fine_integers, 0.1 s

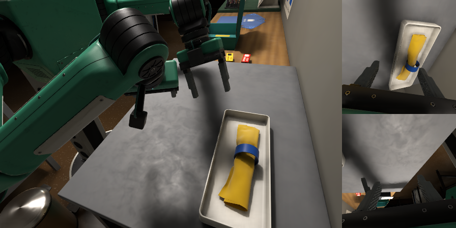R 564 -176 168, -26 55 -79, -91 -42 0, 74. L 677 -84 139, 37 -28 -89, 93 5 37, 80. Camera 767 -495 417, -36 67 -65, 92 39 -10
56381,-17569,16801,-22624,14424,7724,7443,67749,-8388,13943,18921,18752,901,7985

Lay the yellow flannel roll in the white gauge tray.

56403,-17571,16775,-22630,14430,7723,7443,65636,-7148,14746,18985,18774,807,7985
